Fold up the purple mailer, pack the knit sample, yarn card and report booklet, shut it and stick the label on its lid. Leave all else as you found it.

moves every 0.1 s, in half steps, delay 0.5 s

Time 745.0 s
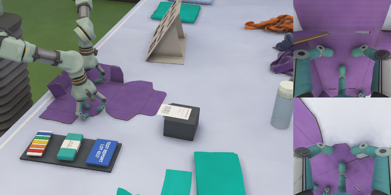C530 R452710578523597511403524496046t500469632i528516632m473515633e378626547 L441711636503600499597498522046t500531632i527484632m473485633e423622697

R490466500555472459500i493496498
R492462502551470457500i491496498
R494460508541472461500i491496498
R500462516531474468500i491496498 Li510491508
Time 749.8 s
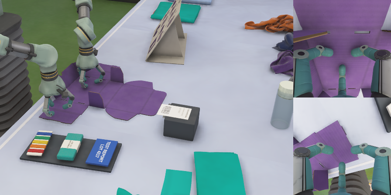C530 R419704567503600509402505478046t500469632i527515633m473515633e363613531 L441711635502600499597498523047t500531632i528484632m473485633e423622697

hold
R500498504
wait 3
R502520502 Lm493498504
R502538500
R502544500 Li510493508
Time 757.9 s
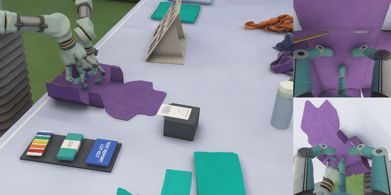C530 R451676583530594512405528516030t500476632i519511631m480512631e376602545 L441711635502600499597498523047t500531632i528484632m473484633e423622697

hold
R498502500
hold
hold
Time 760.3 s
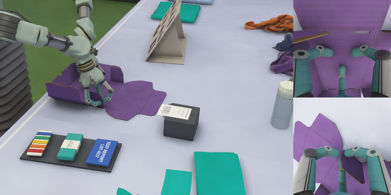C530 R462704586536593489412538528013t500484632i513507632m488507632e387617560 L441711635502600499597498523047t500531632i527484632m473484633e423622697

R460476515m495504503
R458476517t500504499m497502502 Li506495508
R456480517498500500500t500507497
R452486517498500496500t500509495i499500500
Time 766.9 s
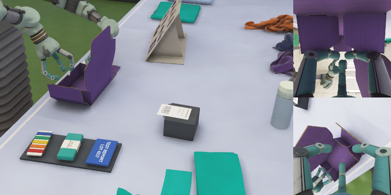C530 R423672584552585500417551522053t500465636i530518636m470518636e357592531 L445691642473538412589545492014t500515633i513493632m487493632e410653740

R495574458512486490500e464560485
R498544480 Lt500503501i507500503
hold
R500500502
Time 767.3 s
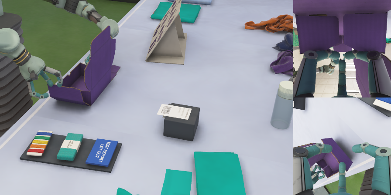C530 R418684565556581517418554519053t500465636i530517636m470518636e333610515 L445691641473539412589545493015t500515633i514492633m487493632e410653740

hold
Li506501502
hold
Lt500503501i505501501
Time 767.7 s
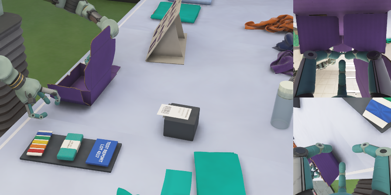C530 R417694559559577525419556517053t500465636i530517636m470518636e328618513 L445691641473539412589545493015t500515633i514492634m487493632e410653740

R500496506
hold
Li505502501
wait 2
R522498530508490498500
R541498559518480494500
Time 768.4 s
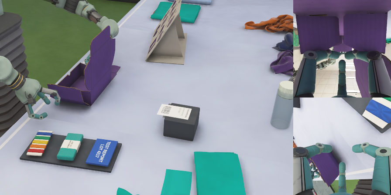C530 R417694559559577525419556517053t500465636i530517636m470518636e328618513 L445691641473539412589545493015t500515632i514492633m487493632e410653740

R545494583526474490500 Li505502501
R535488589532476489500e548520517
R524482592534478489500e536534515
R522482592532480491500e532550515 Lt500503502
R523486590526482492500m499500500e536544517
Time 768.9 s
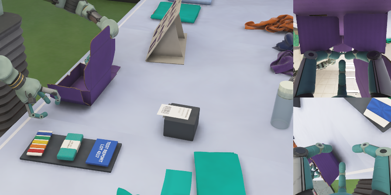C530 R419694562558576529419556516053t500465636i530517636m470518636e332618514 L444691641473539412589545493014t500515632i513492633m487493632e410653740

R521494584520488494500e542536521
R519498574510494496500e550504523
R515500562502500498500m499500501e560478527
R509502548496502502500e558466527 Li505502502
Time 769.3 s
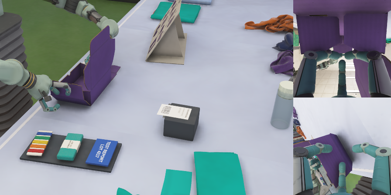C530 R425692578557565551420558515053t500465636i530517636m470518636e339622516 L444691641473539412589545493014t500515632i513492632m487493632e410653740

R505504536494504504500e544470523
R506504526492506504500m496502503e536482521
R506504520490506502500m496504503e522500514 Le498512494
R508504518490506502500m496505503
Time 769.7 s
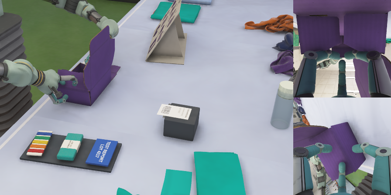C530 R429691592555557561421559515053t500465636i530517636m470517635e347625520 L444691641473539412589545493014t500515633i513492632m487493632e410653741

R506506518484510504500m496505502
R508510516468522509500m497505502e532522523
R510512516454534513500e559500541
R516512512446544517500e593478572
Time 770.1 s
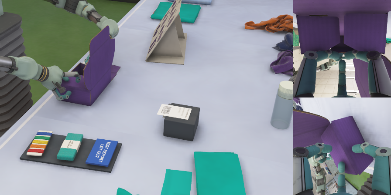C530 R430691598555560558420559515052t500465636i530517636m471514635e353620523 L444691641473538412589545493014t500515633i513492633m487493632e410653740

R516512504446548517500m500504501
R512510494450546517500 Li506502501
R506508482456548515500i498500500m502502500e586450595
R502508474464554513500e573458589
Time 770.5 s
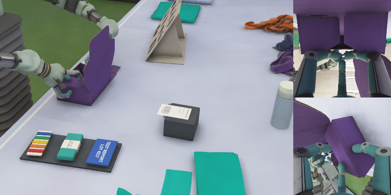C530 R431693600557569545419557514055t500466636i531517636m468517636e358623527 L444691641473539412589545493014t500515633i513492633m487493632e410653740

R500504476474550508500m503499499e557468577 Lt500502501
R498502484484532504500m504499499e533490549
Rm504498499
Rm504498499 Li507502502
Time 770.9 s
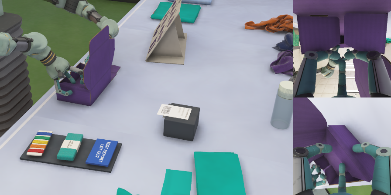C530 R434695600555583506417553518056t500466636i531518636m467520637e374616541 L444691642473538412589545493014t500515633i512493633m487493632e410653741

Li507503502
Rm504498499
Rm504498499
Ri492495504m508495504 Lt500503500
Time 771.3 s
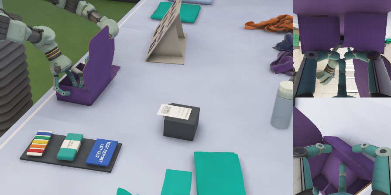C530 R434696596550585480421553531056t500465636i530518636m467520637e381612551 L445691642473538412589545493013t500515633i512492632m487493632e410653741

Li508503502
Ri488493499m508496504 Li508503503
Ri486491495m509496503
R500502496i485491493m514493497 Lt500504502
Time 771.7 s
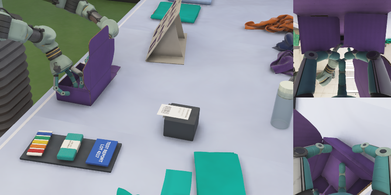C530 R434696596549585479421553531054t500465636i530518636m469518636e381612551 L444691642473538412589546493013t500515633i512492632m487493632e410653741

Ri486492493m518492492
Ri485492491
Ri485492489m511498494
Ri485492489m505501499
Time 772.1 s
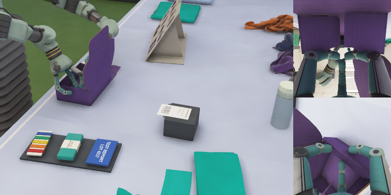C530 R434696596549585480421553531042t500465636i519511637m472514641e381612551 L444691642473538412589546493013t500515632i512493633m487493632e410653740

Ri485493488m503502500 Lt500503502
Ri485494488m505501499 Li508503501
Lt500503502
hold
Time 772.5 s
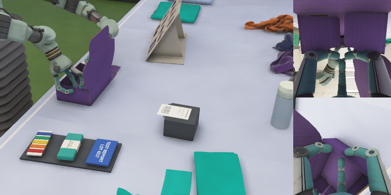C530 R434696596549584479421553531029t500465636i513507635m483507637e381612551 L444691642473538412589546493014t500515632i513493633m487493632e410653740

hold
R500506500494500504500
R500510498490500504500
R500516498488500506500 Li508502502
R502522498490502504500
R502528500488502506500 Lt500502501
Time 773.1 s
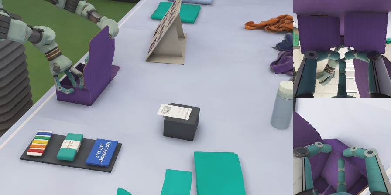C530 R434696595549584479422554531029t500465636i511505634m482508637e381612551 L444691642473538412589546493014t500515633i513493632m487493632e410653740

R502532500482500508500
R502536500478500512500
R504540500478500512500
R504540500480500514500 Lt500501500
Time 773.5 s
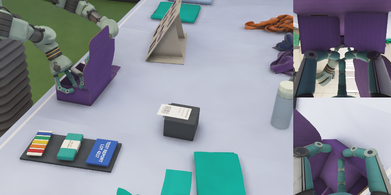C530 R433696595549584475421554528029t500464636i511504633m482507637e383611554 L444691642473538412589546493014t500516633i513493632m487493632e410653740

R502540500484500514500
R502538500
R502538500496498512500 Lt500499500i509501503
Rm506500498
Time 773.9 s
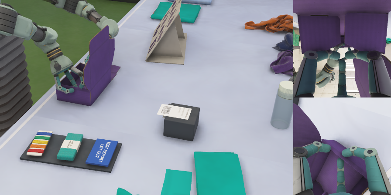C530 R433697595548581466421556523030t500461634i511502632m482506636e387611561 L444691642473538412589545492014t500516633i513493632m487493632e410653740

Rm508497496 Li509500503
Rm510496494
R502532498502502510500m510495493
R502530498m511495492
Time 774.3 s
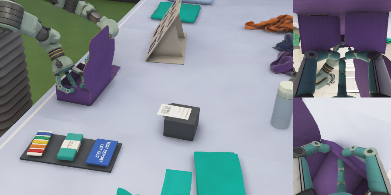C530 R433698595546578458420557518029t500460633i512501631m485507636e389610566 L444691642473538412589546492014t500516633i512493632m487493632e410653739

R502522498
R500512500 Lt500501500i510500504
R500502500
R500496500
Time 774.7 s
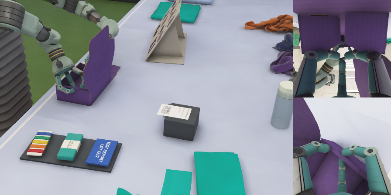C530 R434698595547578458420557517028t500460633i513500630m488507636e389610567 L444691642473538412589546492013t500515633i512493632m487493632e410653739

R500496500
Ri484497490
Ri484496489 Lt500503501i509502502
Rt500502501
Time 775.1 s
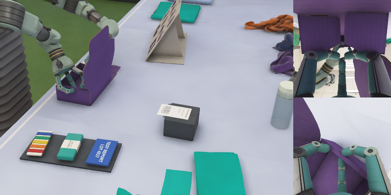C530 R433698595546578458419557518027t500461634i513501631m488505635e389610567 L444691642473538412588546492013t500514632i513492633m487493632e410653740

Lt500504501
Rt500490501i502502500m494504500
Rt500480503i514509506m491506499 Lt500504502i509502502
Rt500470505i509509507m485511507 Li509503502
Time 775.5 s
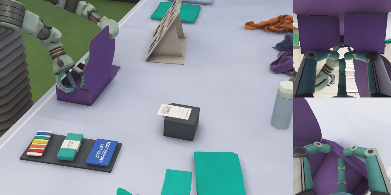C530 R434697595544579458418555517025t500463635i512503633m488505634e389609566 L445691642473538412589546493013t500513632i513492634m487493632e410653740

Rt500480506i496505504m485513507 Lt500504502
Rt500495505i491498502m485515506 Lt500504502
Rt500504504i492496502m486514504
Ri497496503m492509504 Lt500504502i508503501
Rt500501502i496493502m500500504
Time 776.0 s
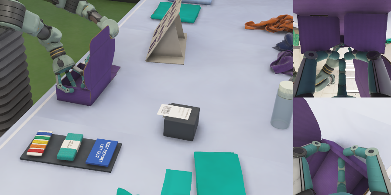C530 R434697596544580459418554518042t500450638i518507636m483508633e389609566 L445691642473538412589546493014t500514632i513492633m487493632e410653740

Ri495492501m506492504
Rt500498501i496493501m505488503
Rt500497501i499498503m507485501
Rt500496501i501503503m512484497 Li508503502
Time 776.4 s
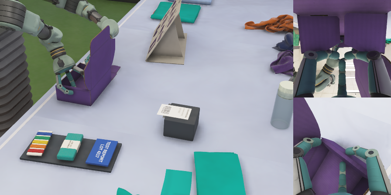C530 R433698596543580458418554518063t500440644i514509641m465523642e389609566 L445691642473538412589546493014t500515632i513492633m487493632e410653741

Ri504509502m514489494
Rt500497500i504507498m503508496 Li507503502
Rt500491500i502503497m500518497
Rt500490500m499518497
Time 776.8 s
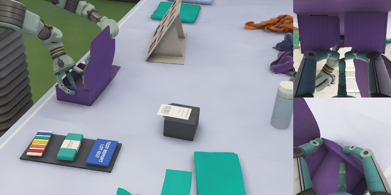C530 R433698596543580458418553518058t500439646i513502644m466517646e389609566 L444691642473538412589546493014t500515633i513493632m487493632e410653741

Rt500489499m497519497
Rt500487498i500499500m495513499 Lt500502501
Rt500488497m493505503
R500502498498500496500
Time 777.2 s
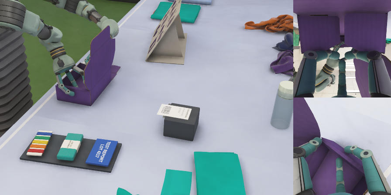C530 R433698596543580458418554518055t500437647i515509645m475509642e389609566 L445691642473538412589545493015t500515633i513493632m487493632e410653741

R498506500496500486500 Li506503502
R496510502492500476500
R494514502492500472500e513514532 Lt500501501
R494512502492500476500t500518502m507481500e513510532 L494518500
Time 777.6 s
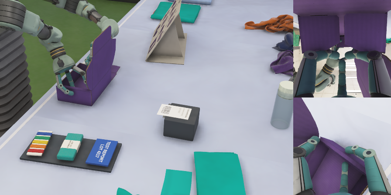C530 R433698596543580458418554518072t500427647i516508644m470529640e389609566 L445691642473538412589545493015t500516633i514493633m487493632e410653741

R496506500t500516502i499500500m506480499 Li506502502
hold
Ri498500501
Ri497501501
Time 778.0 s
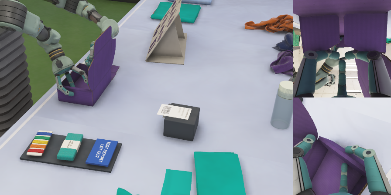C530 R433699596550575456423562517078t500421645i516508644m466528643e391611570 L445691642473538412589545493014t500515633i513493633m487493632e410653741

Rt500495500i496501500 Lt500503501
Rt500492500i486494495m510498503
Rt500492500i483491489
R500498498t500500501i484492490 Li507503501
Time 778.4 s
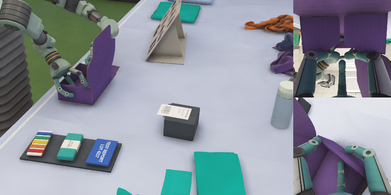C530 R433700596556569454428568515063t500436647i516507644m466513644e392611572 L445691642473538412589546493014t500514633i513492633m487493632e410652740

Rt500505500i487494491m507496500
Rt500507500i489496493m504498500 Lt500503501
Ri490497494m503499501
Rt500501500i489497494m504500501
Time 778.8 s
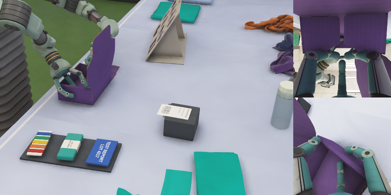C530 R433700596556569454428568515063t500430647i512507644m468513646e392611572 L445691642473538412589546493013t500514633i513493633m487493632e410652740

hold
Lt500504501
Rt500501500m503499500
Rt500498500m505499500
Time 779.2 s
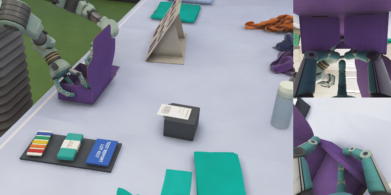C530 R433700595555569454428568516054t500433647i508505642m473512648e391611572 L444691642473538412589546493013t500515633i512493632m487493632e410652740

Rt500496500m506499501
Rt500493500m506499501 Li508502502
Rt500499500m506499501 Lt500504502
Rt500504500
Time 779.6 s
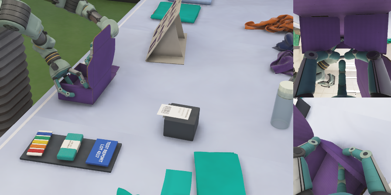C530 R433700595556569454428568515053t500433647i508505642m475512649e391611572 L444691642473538412589546493013t500515632i512493632m487493632e410652740

hold
hold
Li508502503
Rt500497500m505499500
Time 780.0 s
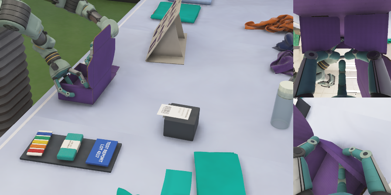C530 R433700595556569454428568515055t500429647i508505642m478512651e391611572 L444691642473538412589545493014t500515632i513493632m487493632e410652740

Rm507499500
Rm507498500 Lt500503502
Rm507498500
Rm507498500
Rm507498499 Li508502502
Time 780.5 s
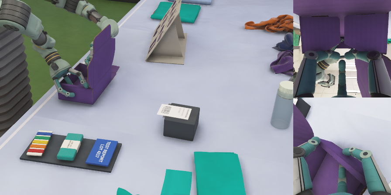C530 R433700595556569454428568515051t500433647i508505642m479512652e391611572 L444691642473538412589545493014t500515632i513493632m487493632e410652740

hold
hold
hold
Li508501502
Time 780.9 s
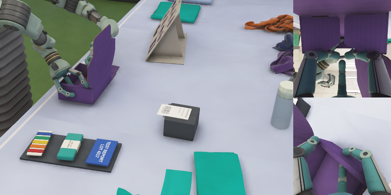C530 R433700595556569454428568515052t500430647i509505642m481512653e391611572 L444691642473538412589546493014t500515633i513493633m487493632e410652740

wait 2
R502502504500494500500e500494502
R502504502500488500500e500488506
R500506502500486500500e502482512
R500502504500486500500e504478518
R498502504500488498500i488494492
hold
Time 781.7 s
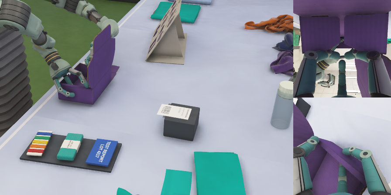C530 R433700595556569454428568515051t500430647i509505642m482512653e391611572 L445691642473538412589546493014t500515633i513493633m487493632e410652740

hold
Ri488492492 Lt500504501
hold
R498498506498496498500t500511500
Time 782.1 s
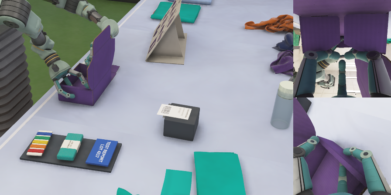C530 R433701595558570458427567511052t500430647i509507643m482512654e392607574 L445691641473538412589546493014t500515633i513493633m487493632e410652740

Rt500531500
Rt500530500
Rt500534497 Lt500504502
Rt500534495
Rt500534494m505499500
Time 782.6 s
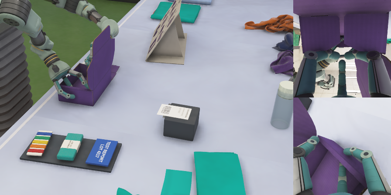C530 R433701595559570459427567510052t500431647i509507643m482512653e392607573 L444691641473538412589546493014t500515632i513492633m487493632e410652740

Rt500533492i485489490m503499501
hold
hold
hold
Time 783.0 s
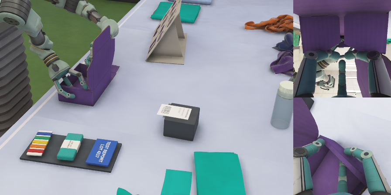C530 R434700596561568459428569508041t500448647i511509644m484512653e392607574 L445691642473538412589545493014t500515632i513493633m487493632e410652740

R492516500
R492520500e502512502
hold
R490520498
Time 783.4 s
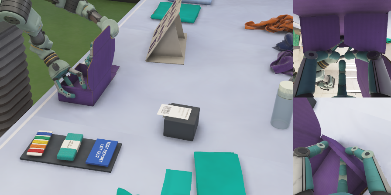C530 R434700596562567460429570507037t500455646i512511645m486512654e392606575 L445691642473538412589545493014t500515633i513493633m487493632e410652740

Rt500509500m502499499
R492518498t500516500m504499500 Lt500503501i508501503
Rt500522499m506499499
Rt500525498
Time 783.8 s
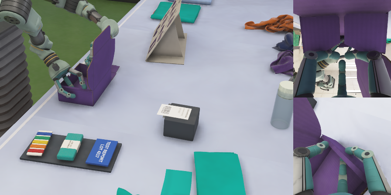C530 R434700596562567459429570507036t500455646i513509645m486511654e392606576 L445691642473538412589545493014t500516633i513493633m487493632e410653740

Rm507500499 Lt500502501
R494518496m507499498
R494522496 Li507501502
R494526496e502514500
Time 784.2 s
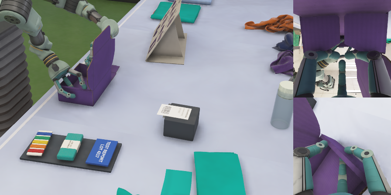C530 R434700596562567459429570507037t500452648i514507645m487510655e392606576 L444691642473538412589545493015t500516633i513493633m487493632e410653740

hold
hold
hold
Li506501502
